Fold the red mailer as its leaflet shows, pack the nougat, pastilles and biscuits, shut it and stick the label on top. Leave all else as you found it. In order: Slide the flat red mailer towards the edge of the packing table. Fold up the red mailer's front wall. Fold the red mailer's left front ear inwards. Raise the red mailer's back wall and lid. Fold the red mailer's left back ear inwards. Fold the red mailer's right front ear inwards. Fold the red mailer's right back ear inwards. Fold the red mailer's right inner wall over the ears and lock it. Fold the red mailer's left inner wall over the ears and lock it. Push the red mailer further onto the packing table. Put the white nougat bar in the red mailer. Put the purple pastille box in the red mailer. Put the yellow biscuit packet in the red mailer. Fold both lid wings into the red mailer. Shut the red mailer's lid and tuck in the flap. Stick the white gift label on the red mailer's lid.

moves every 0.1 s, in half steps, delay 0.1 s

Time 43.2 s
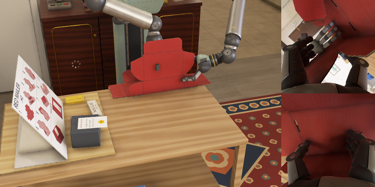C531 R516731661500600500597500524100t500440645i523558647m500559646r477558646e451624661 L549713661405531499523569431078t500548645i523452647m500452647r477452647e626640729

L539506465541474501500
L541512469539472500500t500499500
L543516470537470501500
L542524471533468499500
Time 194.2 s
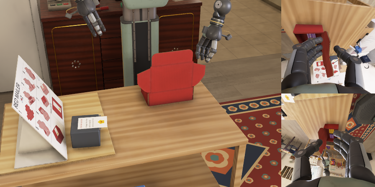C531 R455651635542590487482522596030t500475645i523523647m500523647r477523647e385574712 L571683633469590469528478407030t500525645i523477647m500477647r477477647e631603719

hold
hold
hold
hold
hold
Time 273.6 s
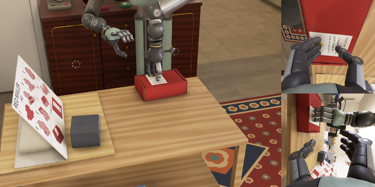C531 R482689679562523425521403488069t500456645i523543646m500543647r477543646e422695803 L517713650500600500528500404039t500529644i523473647m500473647r477472647e579613678

L499484508
L497488516
L497502522
L497514516
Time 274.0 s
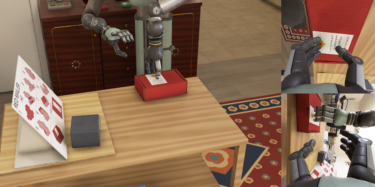C531 R482689678562523425521403488069t500456645i523543646m500543647r477543646e422695803 L516711653500600500528500404039t500530645i523473647m500473647r477472647e579611678

L500520506
L502516502
L502506502
L502494502
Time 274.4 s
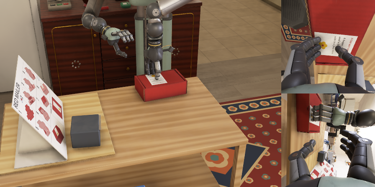C531 R482689679562523425521403488069t500456645i523543646m500543647r477543646e422695803 L516713654500600500528500404039t500529644i523473647m500473647r477472647e579613678

L502480502498500500500t500502501i500498500m500498500r500498500
L502464502488500497500t500505501i500494500m500494500r500495500e502464504
L500456506478500495500t500505500i500495500m500495500e498452506
L500452506474500494500e493446508
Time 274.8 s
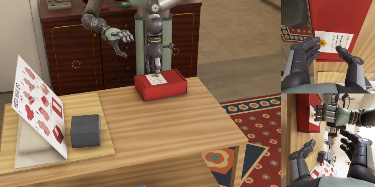C531 R482689678562523425521403488069t500456645i523543646m500543647r477543646e422695803 L516708654502600494528494404045t500532645i523469647m500469647r477469647e579609679

L504452506474500494500t500501500i500499500m500499500r500500499e493442510
L529456512476500494500t500503500i500497500m500497500r500497500e511444513
L555458518478500495500t500506500i500494500m500494500r500493500e533448516
L567458520478500495500t500510500i500491500m500491500r500490500e537438522
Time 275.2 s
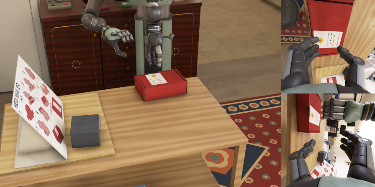C531 R482689678562523425521403488069t500456645i523543646m500543647r477543646e422695803 L520697655506597475527474407051t500535645i523466647m500466647r477467647e580598681

L565460518478500495500i500492500m500492500r500492500e530436526
L539476513e517464517
L512492507496500498500e506490504
L502502500
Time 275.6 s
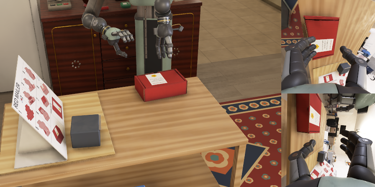C531 R482688679562523425521403488069t500456645i523543646m500543647r477543646e422695803 L531690658508593464526463411067t500543645i523458647m500458647r477458647e587587685

hold
Rt500498500i500502500m500502500r500502500 L508500505t500502500i500498500m500498500r500498500
Rt500495500i500505500m500505500r500505500 L535488514t500505500i500495500m500495500r500495500
Rt500492500i500508500m500508500r500508500 L565476522t500509500i500492500m500492500r500492500
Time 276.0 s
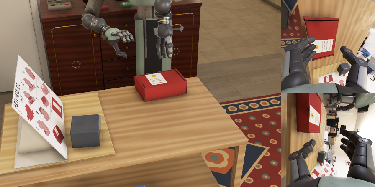C531 R482689678562523425521403488071t500455645i523544646m500544647r477543647e422695803 L532690658509593463526462411070t500545645i523457647m500457647r477457647e587587685

Rt500491500i500509500m500509500r500509500 L580472527t500509500i500491500m500491500r500491500
Ri500506500m500506500r500506500 L582472529t500507500
L580472529e585480546
L573474525e577482547
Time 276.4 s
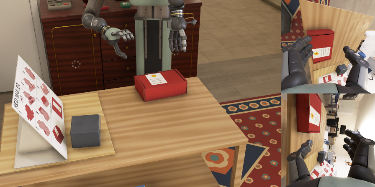C531 R482689679562523425521403488088t500447645i523552646m500552647r477552647e422694803 L549683664508593463526462411088t500553645i523448647m500448647r477448647e604584691

R500502502 L543484517
L516496507
hold
hold
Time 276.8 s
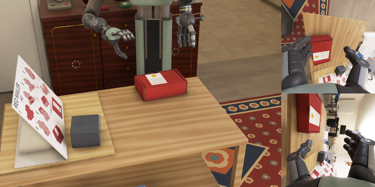C531 R482689679562523425521403488089t500446645i523553646m500553647r477552647e422695803 L557680666509593463526462411089t500554645i523447647m500447647r477447647e615582698

hold
hold
R502500504
R500500504 L500502500
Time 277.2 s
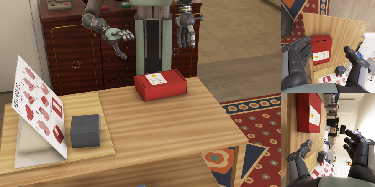C531 R482689679562523425521403488089t500446645i523553646m500553647r477552647e422695803 L557680666509593463526462411089t500554645i523447647m500447647r477447647e615582698

L500502500
hold
hold
hold
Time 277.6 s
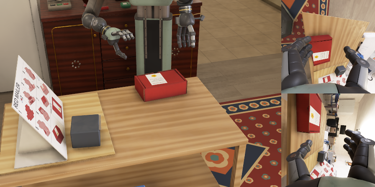C531 R482688679562523425521403488089t500446645i523553646m500553647r477552647e422694803 L557681666509593463526462411089t500554645i523447647m500447647r477447647e615582698

hold
hold
hold
hold
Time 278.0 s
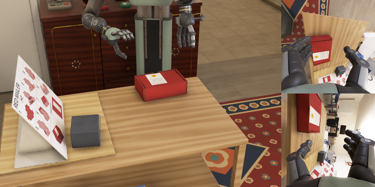C531 R482688679562523425521403488089t500446645i523553646m500553647r477552647e422694803 L557680666509593463526462411089t500554645i523447647m500447647r477447647e615582698

hold
hold
hold
hold
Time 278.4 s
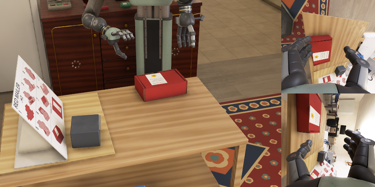C531 R482688679562523425521403488089t500446645i523553646m500553647r477552647e422694803 L557680666509593463526462411089t500554645i523447647m500447647r477447647e615582698

done
